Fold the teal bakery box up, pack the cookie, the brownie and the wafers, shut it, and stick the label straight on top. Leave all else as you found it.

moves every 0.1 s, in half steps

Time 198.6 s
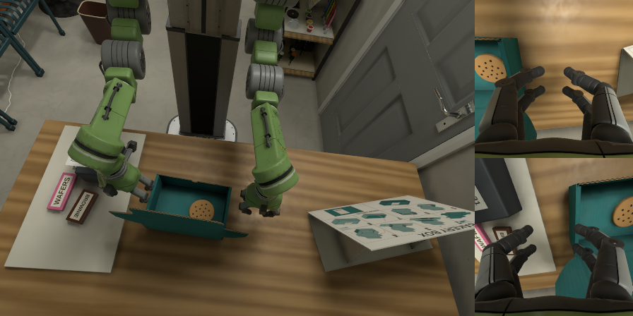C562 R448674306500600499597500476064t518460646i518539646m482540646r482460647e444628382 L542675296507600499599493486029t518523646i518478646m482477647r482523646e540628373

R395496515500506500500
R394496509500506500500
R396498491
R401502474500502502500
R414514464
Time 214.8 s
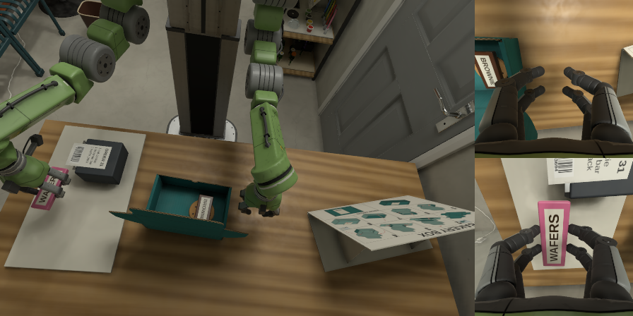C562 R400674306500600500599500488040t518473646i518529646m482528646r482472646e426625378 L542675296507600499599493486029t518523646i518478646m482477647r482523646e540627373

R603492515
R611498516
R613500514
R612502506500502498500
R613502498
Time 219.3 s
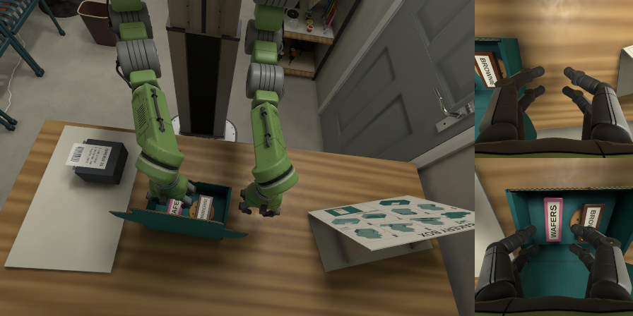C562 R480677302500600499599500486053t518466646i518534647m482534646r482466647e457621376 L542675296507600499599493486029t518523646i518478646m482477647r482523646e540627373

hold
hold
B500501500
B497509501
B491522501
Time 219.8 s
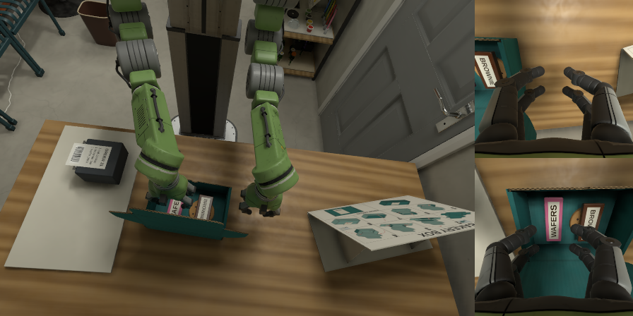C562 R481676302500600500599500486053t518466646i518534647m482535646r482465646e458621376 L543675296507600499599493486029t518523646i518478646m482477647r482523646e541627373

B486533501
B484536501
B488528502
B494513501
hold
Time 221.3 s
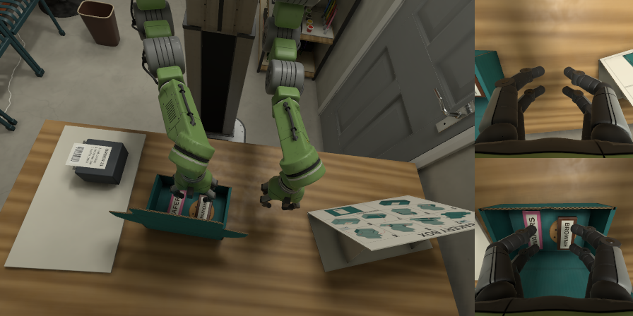C562 R496676307500600500599500487053t518466646i518535647m482535646r482465646e472621380 L558675302507600499599493486029t518523646i518478646m482477647r482523646e555627378

R470488504499476496500t500511500i500488500m500489500r500512500 L500476488503524504500t500496499i500506499m500507498r500494499
R448482505499460494500t500512500i500488500m500488500r500512500 L499460476503540508500t500498500i500501500m500502500r500499500
R428474504497446492500t500504500i500496500m500496500r500504500 L493446467503554510500i500503500m500503500r500498500
R412472504497434492500t500507498i500489497m500489497r500511497 L487442464503564510500t500494498i500509497m500509497r500491497
R406470503495430493500t500502500i500498500m500499500r500502500 L481444464502570512500t500499500i500501500m500501500r500499500
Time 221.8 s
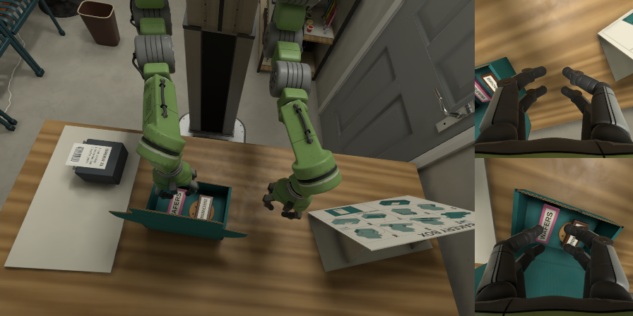C562 R484672307505600499598495519032t518476646i518524647m482524646r482476647e465622383 L557667296501600501589499455024t518520646i518480646m482481646r482521646e556620370

R404468504495428491500t500503499i500494499m500495499r500505499 L472452472500570512500t500495499i500507498m500507498r500493498
R406468505493428491500t500512496i500482493m500483494r500518494 L465458479498570512500t500503501i500495502m500495502r500504502
R408466503491426491500t500499501i500500501m500501501r500500501 L459462482498570514500t500502501
R409462499491426491500t500507498i500490497m500490497r500511497 L459462482496572515500
R415448484489430493500t500494503i500510504m500508504r500491504 L459464484494570515500m500497501
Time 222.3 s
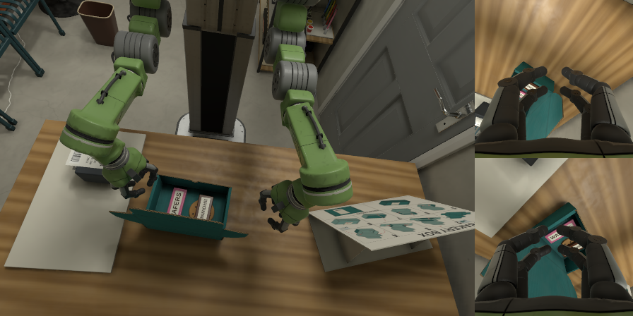C562 R458663307515599499561492579014t518483645i518513644m482515644r482487645e454621382 L547655288490599503539507408023t518519646i518481646m482481646r482519646e555612361

R425438468489436493500r500493502 L457466484492568515500
R438434462489444495500 L461470483492562513500
R452442462491454495500e482472470 L467474482492554511500e492472473
R471458454493468497500 L468480470495536509500e489466465
R490474443496480499500m500501500e486452441 L468488456497522505500e487470451
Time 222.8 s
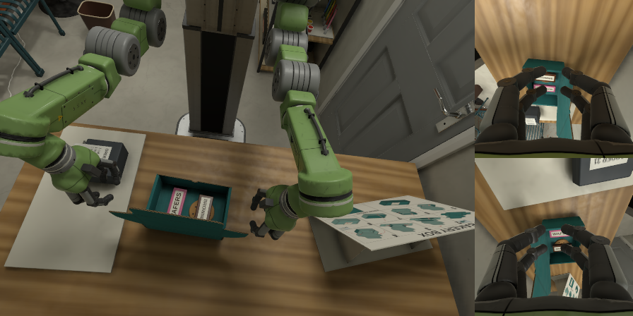C562 R443649297521598499519497598023t518480647i518519646m482519647r482480646e445611370 L537648282481598505490503401024t518520646i518480646m482480647r482520646e553605354

R503490437498490498500e497462466 L468496448496510503500e484474448
R508498440 L473500451
R507502465 L484500472
R504496487498502502500 L495496491
hold
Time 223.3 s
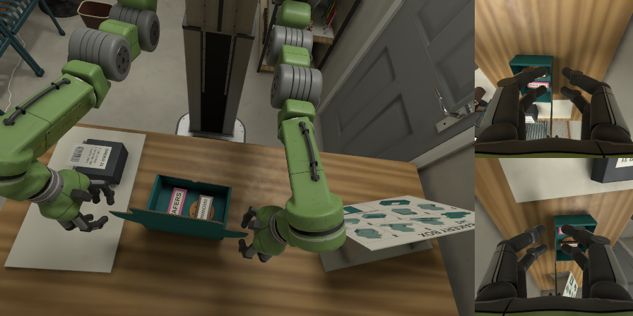C562 R443648285522598500514497599024t518480647i518520647m482520647r482480646e444604360 L531648272480598505485502401024t518520646i518480646m482480647r482520646e550600345

hold
R503498506
hold
L502500502
L504500501
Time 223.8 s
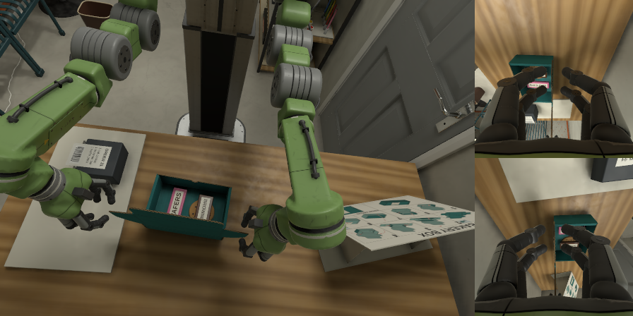C562 R444648286521598499515498599024t518480647i518520647m482520647r482480646e444604361 L531648272480598505485502401024t518520646i518480646m482480647r482520646e550601345

hold
hold
hold
hold
R520512499t500505500i500495500m500495500r500505500 L483512508500498500500t500495500i500505500m500505500r500496500
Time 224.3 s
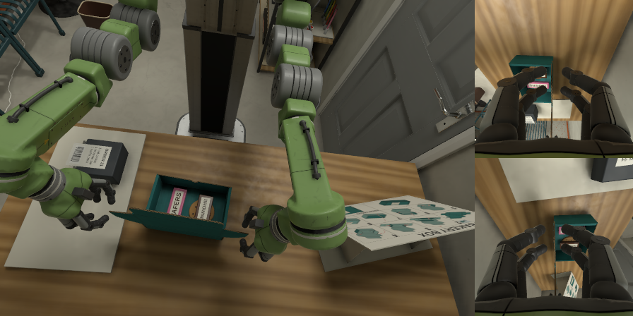C562 R444648286521598499515498599024t518480647i518520647m482520647r482480646e444604361 L532648272480598505485502401024t518520646i518480646m482480647r482520646e550601345

R538524497 L465524511500496500500
R548530497t500505500i500495500m500495500 L455532512500494500500m500505500r500496500
R542526500t500505500i500495500m500495500r500505500 L461528512500494500500t500495500i500505500m500506500r500496500
R527516502t500505500i500495500m500495500r500505500 L475516510i500505500m500505500r500496500
R510504503498502500500t500505500i500495500m500495500r500505500 L491504507500498500500t500496500i500505500m500506500r500496500
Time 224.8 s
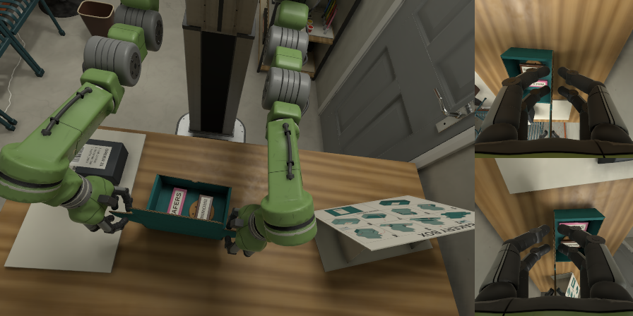C562 R453654284521598499515498599009t518488647i518513647m482513647r482487647e449609361 L523654274480598504489502401010t518512646i518487647m482488647r482515646e546606347

R503498506500514500500t500505500i500495500m500495500r500505500 L499498506500486500500t500495500i500505500m500506500r500496500
R503498510500528500500t500505500i500495500m500495500r500505500 L499498510500474500500i500505500m500506499r500496500
R504498514502540500500t500505500i500495500m500495500r500505500 L500498514502460498500t500495500i500505500m500501499r500496500
R506498515502548500500t500500499i500495500m500499500r500505500 L500498516502452498500t500501500i500505500r500495500
R509498519500552502500t500507496i500492496m500490495r500508496e510522525 L497498521498448500500r500495500e499504510
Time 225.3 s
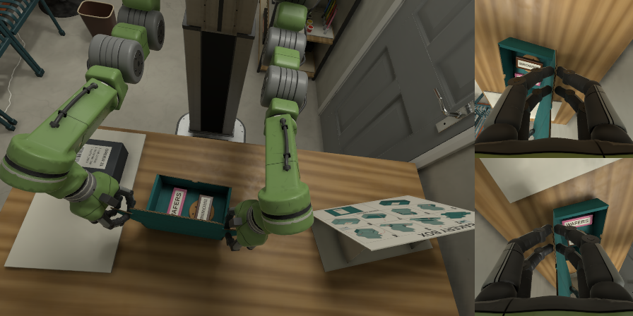C562 R454654286520598494540497592000t519491648i518507647m482510648r482493647e450611365 L523654275481598500515503401001t518510648i518493647m482489647r482509646e546608351

R511500521498554502500t500514493i500484491m500480490r500515491e508516515 L495500525494448501500i500500499r500495500e499536538
R513500522494554501500t500521489i500479487m500473484r500521487 L496500529492448501500t500491497i500505497m500507497r500496498e498546545
R514500524492554501500t500520490i500481489m500474486r500519489 L496502531492448501500t500483493i500514492m500516493r500488493
R516500526490552499500 L494502529490448503500t500478490i500522488m500524488r500480488
R518500526488552500500t500518491 L492504529489448506500i500522487m500525487r500480488
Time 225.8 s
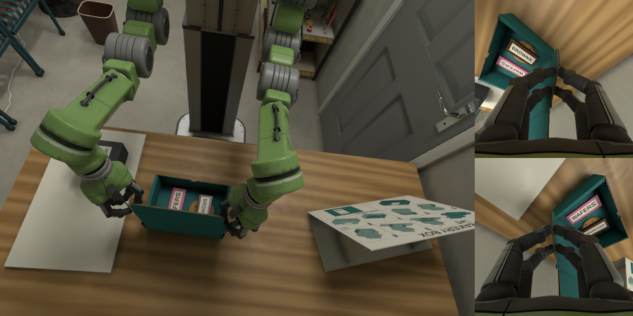C562 R456654291513597481577502563000t519492647i518505646m482508646r482495645e453618376 L522654281483597484557497418000t519510647i518496645m482490646r482505645e545618363

R518502526488552498500 L490504530489450506500
R518502526486552498500 L490504530489450508500m500523488
R519504523485552496500 L490506528487450508500
R519506523483550494500 L488510528485450510500
R519508523481550495500 L488512528484452512500
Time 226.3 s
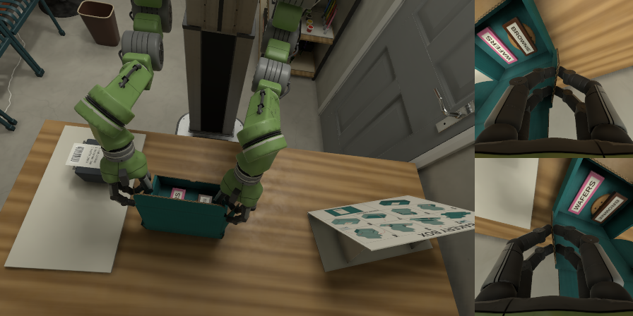C562 R460656296503594466597505522000t519492647i518505646m482508646r482494645e458626390 L520655287488594467588494452000t519510647i518497645m482492646r482505645e544627377

R519508523479550493500 L488514530482454515500
R522512525475548491500 L488516530478456515500
R520514525473544492500 L488520530476458516500
R518516526473534492500 L492522529476468516500
R514518524471524494500 L496524527476478514500
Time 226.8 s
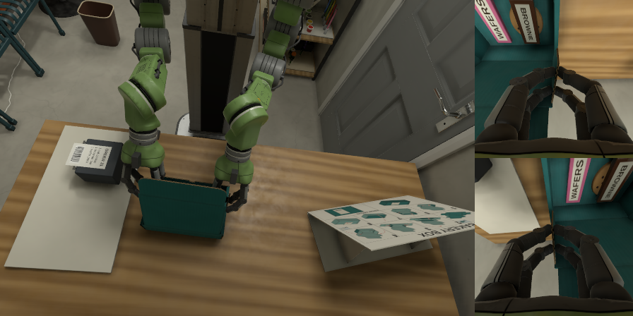C562 R464659302492585448598499482000t519492646i518505646m482507646r482494646e460635406 L518658294493584446599501488000t519509647i518496645m482492646r482505645e546638394

R510526531465514499500 L499534533467488513500
R509536537456506504500 L501544538457494510500
R508546541451500509500 L506552542450502507500
R506550540447496512500 L509556537448506503500
R503554536447494514500 L508562531446506502500
